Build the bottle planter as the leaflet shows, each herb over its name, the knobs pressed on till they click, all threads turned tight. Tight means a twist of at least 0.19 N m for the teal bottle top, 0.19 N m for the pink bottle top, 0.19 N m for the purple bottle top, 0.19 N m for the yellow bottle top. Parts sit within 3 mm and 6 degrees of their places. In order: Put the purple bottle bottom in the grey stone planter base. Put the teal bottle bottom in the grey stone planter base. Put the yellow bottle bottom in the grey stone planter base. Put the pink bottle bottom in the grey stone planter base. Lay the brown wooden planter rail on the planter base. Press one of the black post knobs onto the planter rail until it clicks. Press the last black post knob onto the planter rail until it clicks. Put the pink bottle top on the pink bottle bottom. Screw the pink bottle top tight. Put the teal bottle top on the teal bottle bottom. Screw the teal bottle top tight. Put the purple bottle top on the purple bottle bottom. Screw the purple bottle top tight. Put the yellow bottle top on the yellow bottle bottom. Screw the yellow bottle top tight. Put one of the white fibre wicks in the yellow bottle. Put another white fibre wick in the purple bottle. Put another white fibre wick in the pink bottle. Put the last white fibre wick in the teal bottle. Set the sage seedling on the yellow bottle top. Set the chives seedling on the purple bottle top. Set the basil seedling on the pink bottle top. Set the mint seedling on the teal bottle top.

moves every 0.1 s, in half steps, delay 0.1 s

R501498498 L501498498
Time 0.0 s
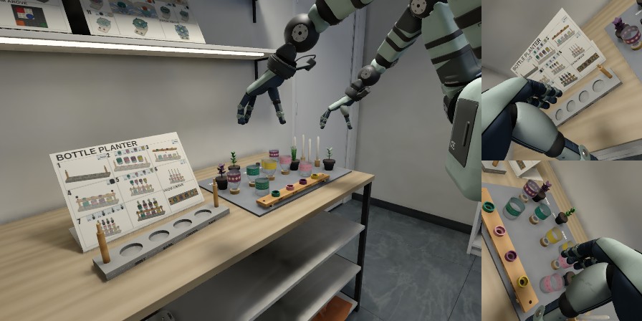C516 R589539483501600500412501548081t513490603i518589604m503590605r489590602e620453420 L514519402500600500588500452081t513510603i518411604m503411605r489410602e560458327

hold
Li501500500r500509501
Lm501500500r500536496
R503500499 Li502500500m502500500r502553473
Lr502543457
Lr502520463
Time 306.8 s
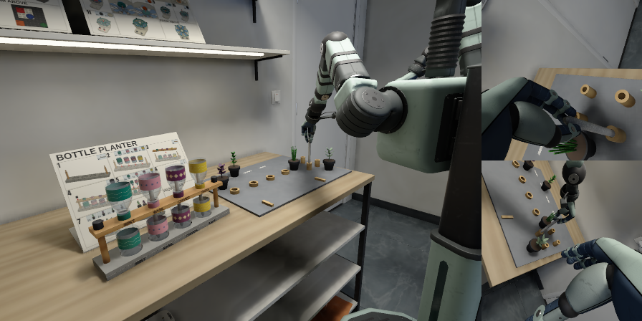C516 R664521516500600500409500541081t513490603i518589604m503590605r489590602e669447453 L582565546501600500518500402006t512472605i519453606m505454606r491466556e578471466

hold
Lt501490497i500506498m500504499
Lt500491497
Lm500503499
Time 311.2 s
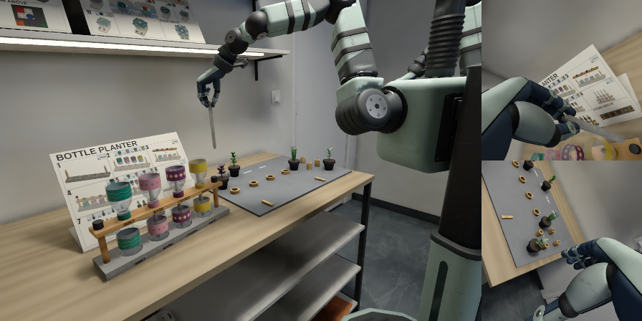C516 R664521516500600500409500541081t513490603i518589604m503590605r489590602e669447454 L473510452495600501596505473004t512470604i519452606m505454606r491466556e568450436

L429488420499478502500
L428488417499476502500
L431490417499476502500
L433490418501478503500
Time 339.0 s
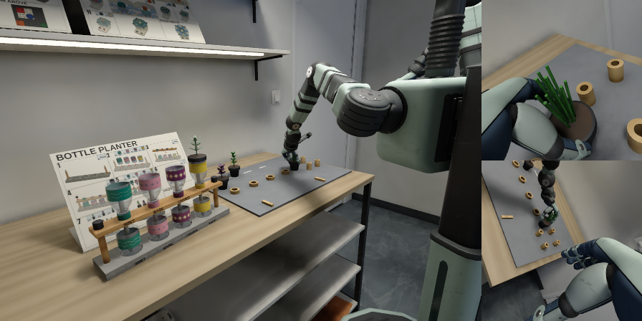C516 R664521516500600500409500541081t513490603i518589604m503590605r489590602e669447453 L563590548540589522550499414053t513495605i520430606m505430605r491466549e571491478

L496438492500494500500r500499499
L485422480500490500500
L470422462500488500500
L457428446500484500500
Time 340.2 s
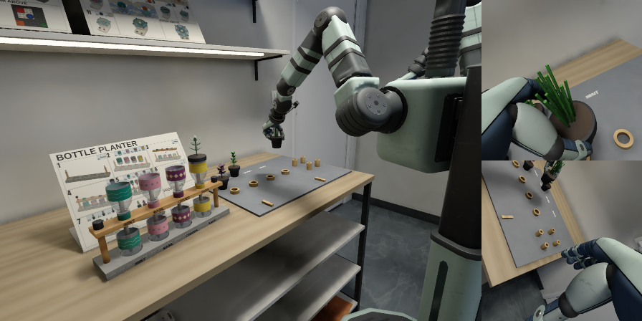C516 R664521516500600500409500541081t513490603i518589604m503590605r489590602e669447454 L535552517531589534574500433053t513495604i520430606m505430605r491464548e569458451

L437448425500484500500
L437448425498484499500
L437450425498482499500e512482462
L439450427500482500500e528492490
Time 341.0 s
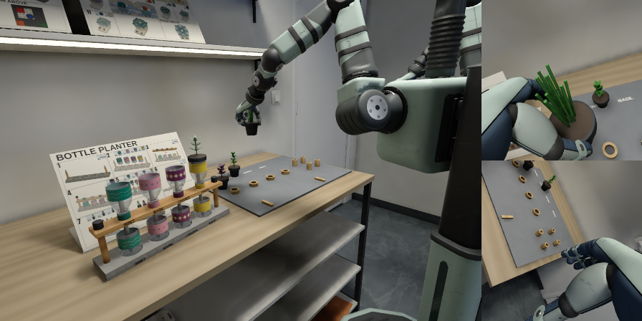C516 R664521516500600500409500541081t513490603i518589604m503590605r489590602e669447454 L505529484521589540589499455053t513495604i520430606m505430605r491464548e571450436

L437454425500482500500e488508518
L438456424500482500500e477508516
L437456423500484500500e469502496
L435458424500484500500e462500484
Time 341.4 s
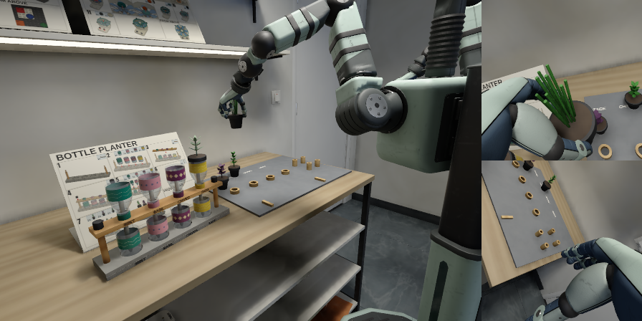C516 R664521516500600500409500541081t513490603i518589604m503590605r489590602e669447454 L493521470516589543594499466053t513495604i520430606m505430605r491464548e569451438

L435458422500482500500e459502482
L433460420500482500500e455504484
L435464422500484500500e449506482
L435468422500484500500e449506472
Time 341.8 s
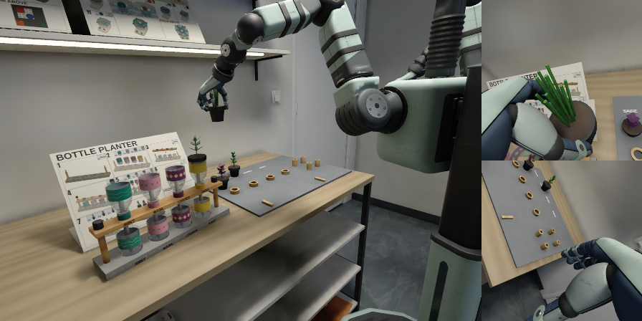C516 R664521516500600500409500541081t513490603i518589604m503590605r489590602e669447454 L478512454511589544597499478053t513495604i520430606m505430605r491464548e560451434

L433472420500482500500e444510472
L433480418502482501500e442514468
L433490418502484501500e442518465
L440508425500484500500e442524472
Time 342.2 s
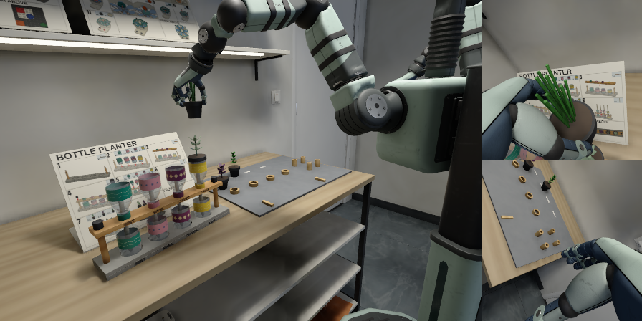C516 R664521516500600500409500541081t513490603i518589604m503590605r489590602e669447454 L460507434505589546600499492053t513495604i520430606m505430605r491464548e544454426

L449526436499486502500e450524481
L462550452499486502500e460524492
L474570468499486502500e465524505
L485586480502484501500e468526519
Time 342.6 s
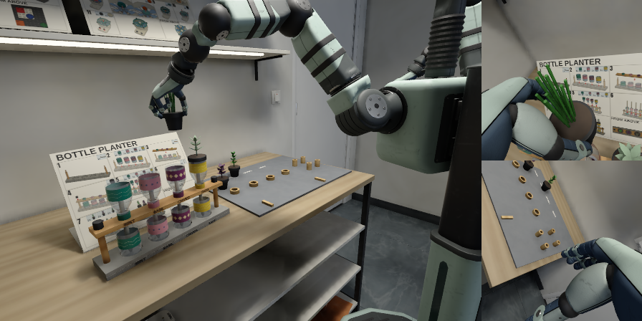C516 R663521515500600500409500541081t513490603i518589604m503590605r489590602e669447454 L451515424500589546600499501053t513495604i520430606m505430605r491464548e537458423

L495592487502484501500e470530526
L498584492500486500500
L502570497500488500500
L504538498
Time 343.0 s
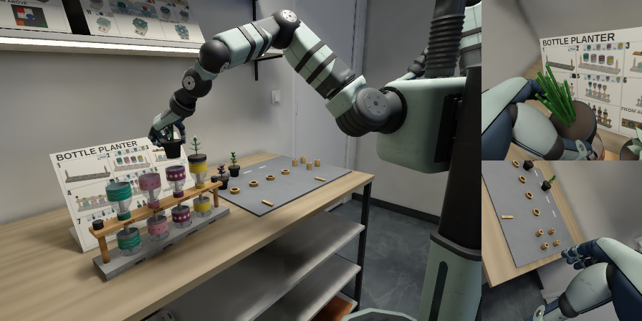C516 R663521516500600500409500542081t513490603i518589604m503590605r489590602e669447454 L449535422495589546599499512053t513495604i520430606m505430605r491464548e530464427

L505510496499498502500
L504498498
hold
hold
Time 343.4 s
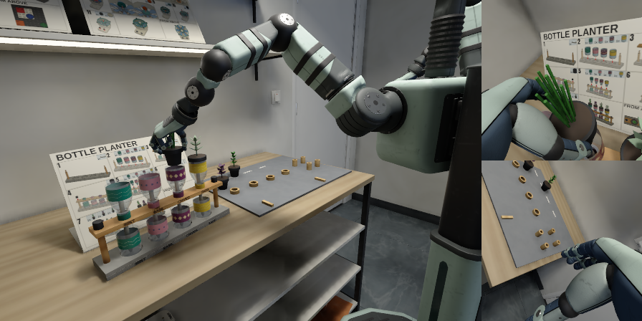C516 R664521516500600500409500541081t513490603i518589604m503590605r489590602e669447454 L449538421494589545599500514053t513495604i520430606m505430605r491464548e529466429

hold
L503498499
L504496501
hold
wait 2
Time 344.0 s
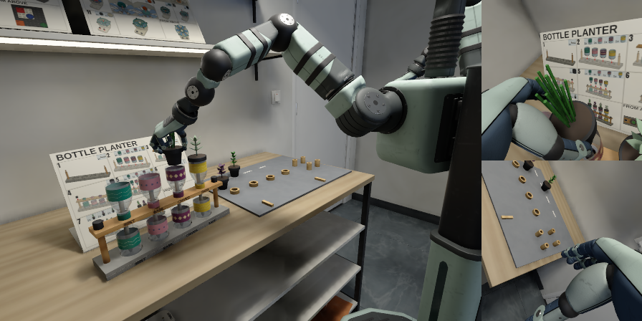C516 R664521516500600500409500541081t513490603i518589604m503590605r489590602e669447454 L449538422494589545599500514053t513495604i520430606m505430605r491464548e529466429

hold
L502502497
L501506498
L501508498
L499506497502500501500
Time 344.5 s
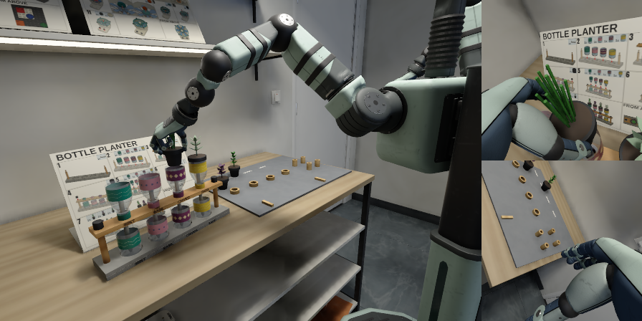C516 R664521516500600500409500541081t513490603i518589604m503590605r489590602e669447454 L449539422494589545599500514053t513495604i520430606m505430605r491464548e529466429

L501508498
L503508499
L504508498
L504508498
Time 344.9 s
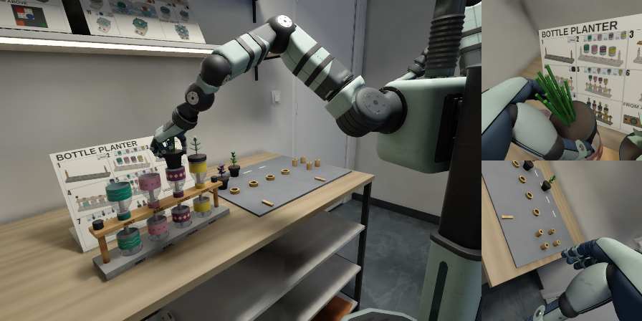C516 R664521516500600500409500541081t513490603i518589604m503590605r489590602e669447454 L449541422494589546599500514053t513495604i520430606m505430605r491464548e528467429

L501508498
L501510498
L504510498
L504508498
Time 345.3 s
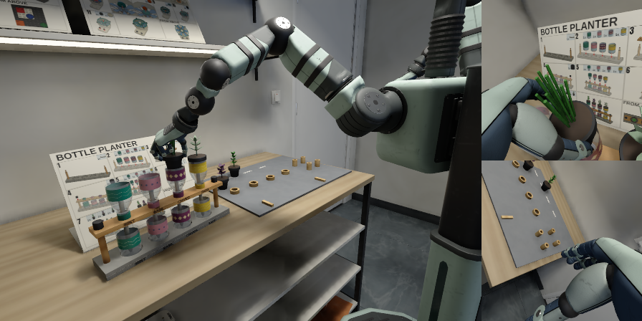C516 R664521516500600500409500541081t513490603i518589604m503590605r489590602e669447454 L449543422494589546599500514053t513495604i520430606m505430605r491464548e527468428

L503508499t499488500i500505499r500499499
L501508498
L502508497
L504508498
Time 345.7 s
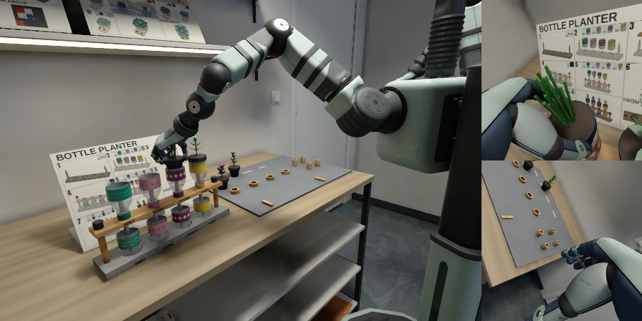C516 R664521516500600500409500541081t513490603i518589604m503590605r489590602e669447454 L449546422494589546599500514053t512495604i520430605m505430605r491464547e526469428

L503510499
L503510499t502488500
L504508498
L504508498
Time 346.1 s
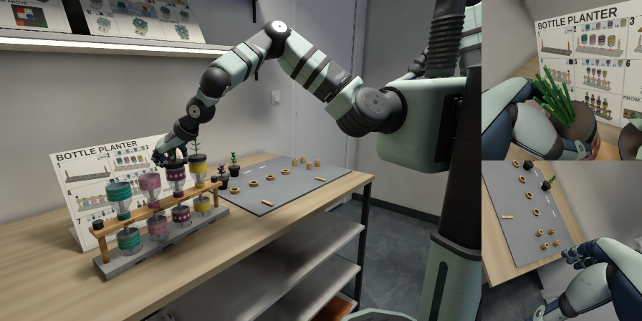C516 R664521516500600500409500541081t513490603i518589604m503590605r489590602e669447454 L449548422494589546599500514053t512495605i520430605m505430605r491463547e525470428

hold
L503498499
hold
L501498498
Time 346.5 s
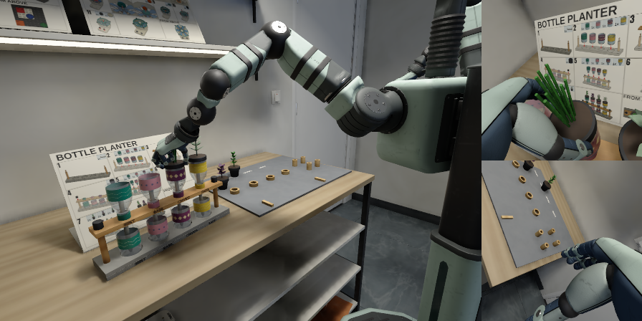C516 R664521515500600500409500542081t513490603i518589604m503590605r489590602e669447454 L449549422493589546599500514053t514495605i520430605m505430605r491463547e524470428

hold
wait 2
L503498499t499490500i500504500m500505500
Lt500496500i500502500m500502500
L503496499t500501500i500499500m500499500
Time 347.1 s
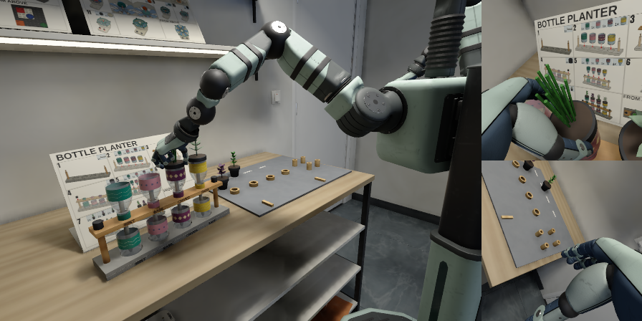C516 R664521516500600500409500541081t513490603i518589604m503590605r489590602e669447454 L449549422494589546599500514053t513495605i520430605m505430605r491463547e524470428

hold
Lt500501500i500499500m500499500
Li500499500m500499500
Lt500503500i500497500m500497500
Lt500506500i500492500m500492500r500501502
Lt500507500i500491500m500491500r500501504
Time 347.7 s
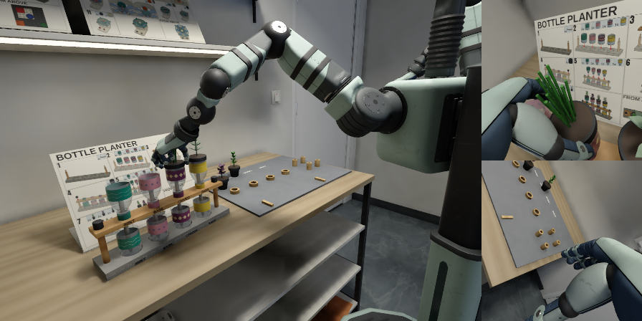C516 R664521516500600500409500541081t513490603i518589604m503590605r489590602e669447454 L449549422494589546599500514060t513499605i520427605m505427605r491463547e525470428

Lt500504500r500501504
L502496497501498498500t499499500i499498500m500498500r500501505
L504472483t499501500i499496500m500496500r500501504
L507440468500500500500t500504499i500495500m500494500r500501504
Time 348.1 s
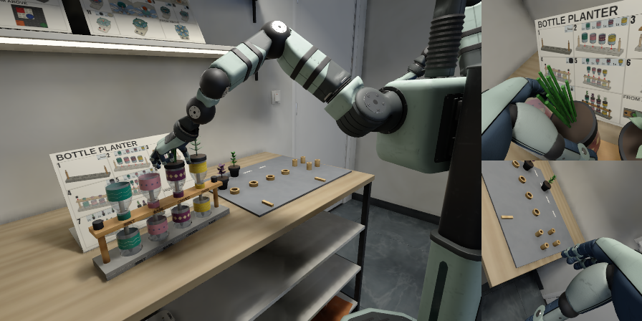C516 R664521516500600500409500542081t513490603i518589604m503590605r489590602e669447454 L449548421494588546599499515072t513503605i520419605m505419605r492465552e525470428

L509422462i500495500
L509416462500502500500t500503500i500498500
L510416475500506500500
L510418492500508500500
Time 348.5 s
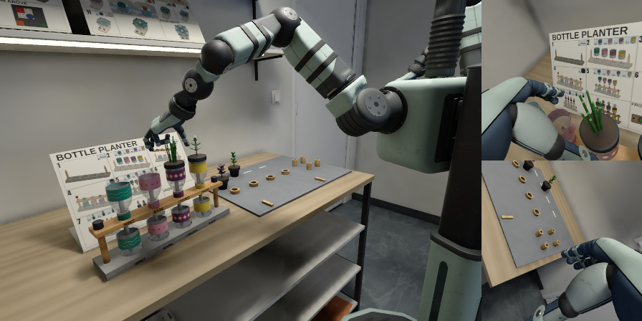C516 R664521515500600500409500542081t513490603i518589604m503590605r489590602e669447454 L450531414494589546599499514081t513508604i520413605m505414605r492466555e529464423

L512434511500508500500
L515452525500508500500
L518470544500508500500
L523482566500508500500e523496545
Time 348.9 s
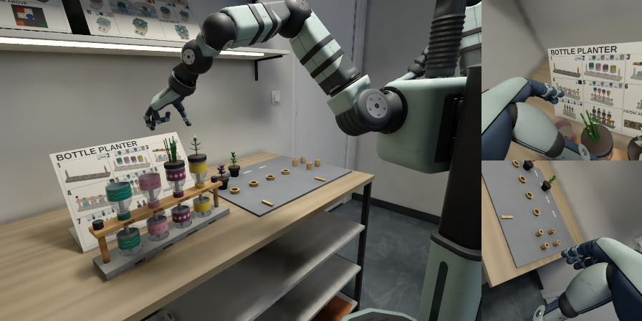C516 R664521516500600500409500541081t513490603i518589604m503590605r489590602e669447454 L453519417497589546600499508081t513508604i520413605m505413605r492466555e535459421

L529498585500510500500e523502559
L531512596500512500500
L530526601500514500500
L529534600500514500500
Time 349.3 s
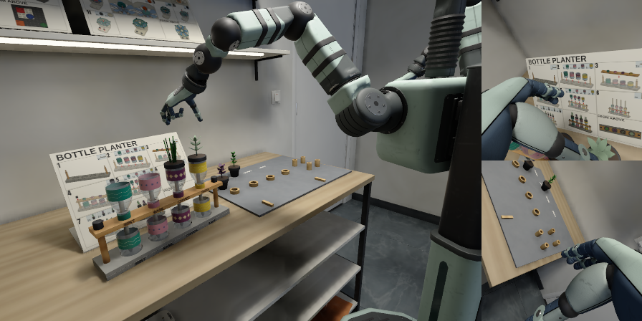C516 R664521516500600500409500542081t513490603i518589604m503590605r489590602e669447454 L459521439502589546600499498081t513508604i520413605m505413605r492466555e542459436

L526538593500514500500
L526544593502514501500
L526548593502512501500
L526550590500512500500e512532557
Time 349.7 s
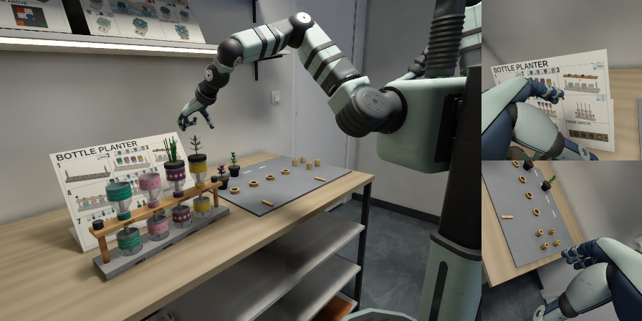C516 R664521516500600500409500541081t513490603i518589604m503590605r489590602e669447454 L464529458506589546599499489081t513508604i520413605m505413605r492466555e544462444

L525554587500514500500e507538553
L525560585500514500500
L521568580500512500500
L520574574500512500500
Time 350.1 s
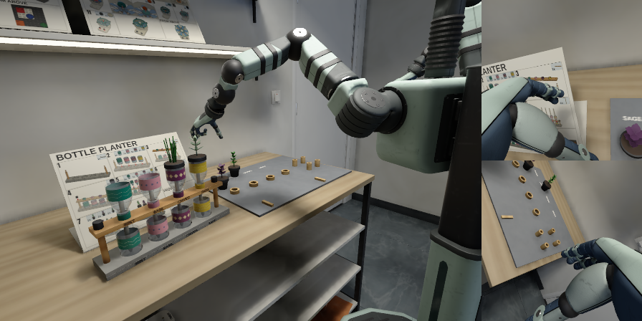C516 R664521516500600500409500542081t513490603i518589604m503590605r489590602e669447453 L470545479511589544598499478081t513508604i520413605m505413605r492466555e546472457

L517584557502514501500
L512594540502514501500
L507592522500512500500e470560523
L503582509500510500500e470558519
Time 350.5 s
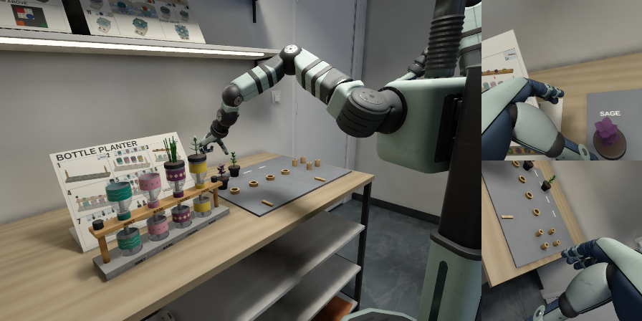C516 R664521516500600500409500542081t513490603i518589604m503590605r489590602e669447453 L472562488515589543595499470081t513508604i520413605m505413605r492466555e543480462

L502550501
L502518497
hold
hold
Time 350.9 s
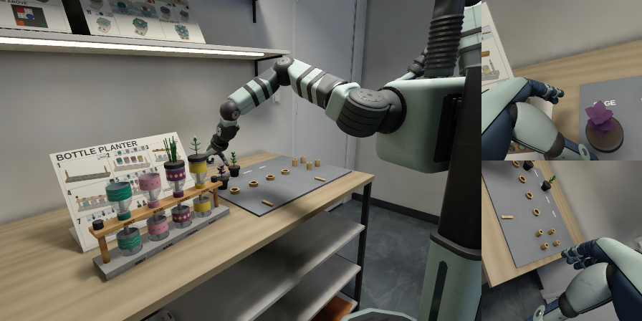C516 R663521516500600500409500541081t513490603i518589604m503590605r489590602e669447453 L472571489516589543594499467081t513508604i520413605m505413605r492466555e539488464

hold
hold
L507520512t500496500i500502500m500502500
L511544522t500493500i500504500m500505500
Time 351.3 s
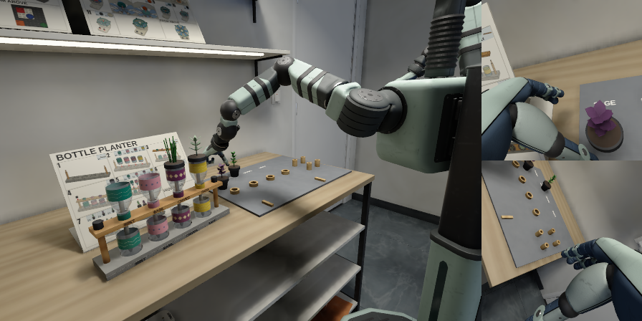C516 R664521516500600500409500541081t513490603i518589604m503590605r489590602e669447454 L473573490516589543594499467080t513507604i520414605m505414605r492466555e539489465

L512556525t500494500i500504500
L512558525t500494500i500504500m500505500
L513552521t500494500i500505500m500505500
L510544517t500494500m500505500
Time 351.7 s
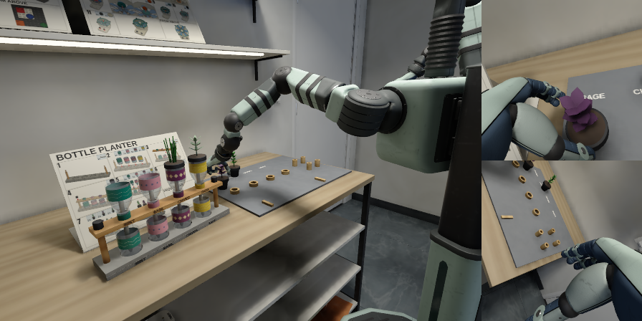C516 R664521516500600500409500541081t513490603i518589604m503590605r489590602e669447454 L475584495516589543594499466068t513500604i520420605m505419605r492466555e539495468

L508530513t500494500i500504500m500505500
L506520509t500494500i500504500m500505500
L503508502499502502500t500495500i500504500m500505500
L503502499t500499500i500504500m500505500
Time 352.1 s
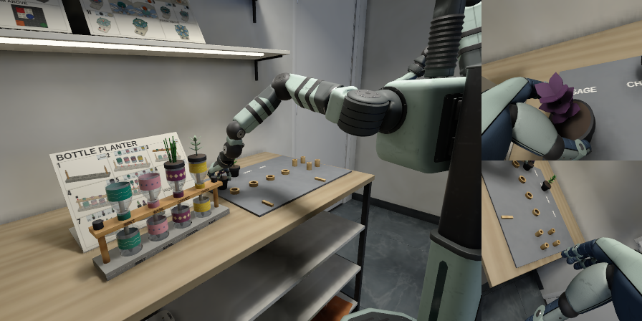C516 R664521516500600500409500542081t513490603i518589604m503590605r489590602e669447453 L476590498516589543594499466055t513493604i520425605m505425605r492466555e539500470

L501500498500500500500i500499500m500501500
Lt500495500i500501500m500502500
Lt500489500i500503500m500503500r500500498
Lt500486499i500506500m500505499
Lt500488499r500500498
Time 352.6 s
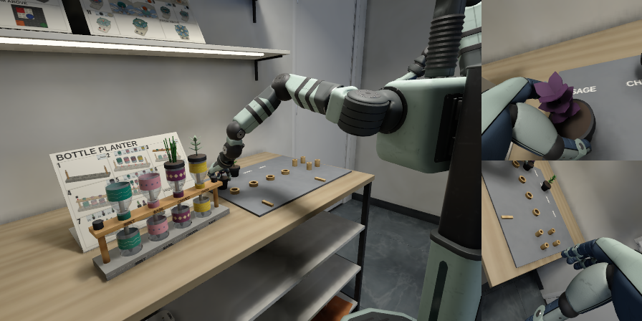C516 R664521516500600500409500541081t513490603i518589604m503590605r489590602e669447453 L476590498516589543594499466053t513492604i520426605m505426605r492466554e539500470

Lt500488499i499506500m500507499r500500498
L501492498r500500498
L501462498500496500500r500500498
L499428497500494500500r500500498e524456500
L496404492502492501500
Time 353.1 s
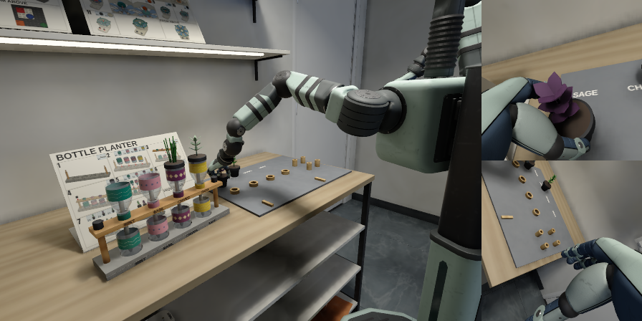C516 R663521516500600500409500541081t513490603i518589604m503590605r489590602e669447453 L476583497515589543595499468053t513491604i520426605m505426605r492466551e541495469

L491396489502492501500i500506500r500500498
L479394481500490500500
L468400473498490499500r500499498
L459406465500490500500e496458471
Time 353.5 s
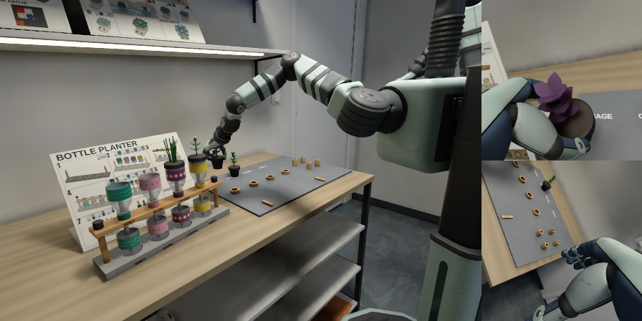C516 R664521516500600500409500542081t513490603i518589604m503590605r489590602e669447453 L472564495512589544597499475052t513491604i520426605m505426605r492466549e545484466

L451416455500490500500e487468467
L446424444500490500500e477472460
L445432436500490500500r500499499
L443440427500490500500
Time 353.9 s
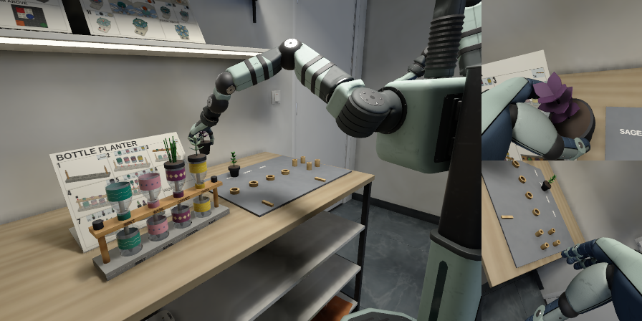C516 R664521516500600500409500541081t513490603i518589604m503590605r489590602e669447453 L461546485509589545598499482052t513491604i520426605m505426605r492465548e542476458

L444450423500490500500
L444456418502490501500
L448460416502490501500
L452464414500490500500
